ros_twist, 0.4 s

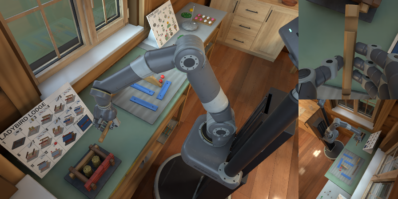R 559 217 144, 4 -1 -100, 97 26 3, 14, tips 0 -19 175, 30 19 178, 0 18 178, -30 18 178. Base. Camera 104 614 1025, 31 -58 -75, -85 -52 4

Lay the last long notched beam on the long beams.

twist: {linear: {x: 0.014, y: 0.304, z: -0.029}, angular: {x: 0.02, y: -0.02, z: -0.47}}
gripper: {position: 0.000}
thumb: {thumb_x: 0.000, thumb_y: 0.000, thumb_z: 0.000}
index: {index_x: 0.000, index_y: 0.000, index_z: 0.000}
middle: {middle_x: 0.000, middle_y: 0.000, middle_z: 0.000}
ring: {ring_x: 0.000, ring_y: 0.000, ring_z: 0.000}
cmd_vel: {linear: {x: 0.000, y: 0.000}, angular: {z: 0.000}}
